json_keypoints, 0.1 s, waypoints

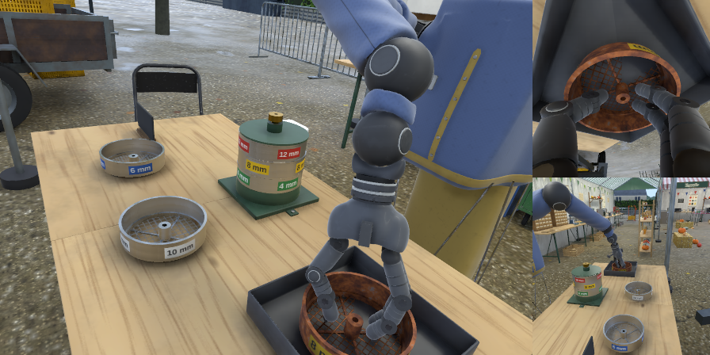R 732 382 38, 17 29 -94, -66 74 11, 42, tips 0 -34 176, 15 32 178, -15 30 178. Camera 1049 622 445, -45 -76 -46, -88 46 9
{"arm": {"points": [712.0, 347.3, 151.5, 752.9, 358.6, 35.1, 711.5, 404.7, 41.7], "thumb": [0.0, -33.5, 176.2], "index": [15.2, 32.3, 177.8], "middle": [-15.2, 30.3, 177.9]}}

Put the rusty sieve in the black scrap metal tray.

{"arm": {"points": [707.9, 342.3, 230.8, 758.2, 343.2, 112.8, 698.1, 410.3, 122.5], "thumb": [0.0, -48.1, 176.4], "index": [15.2, 46.1, 177.8], "middle": [-15.2, 46.0, 177.8]}}
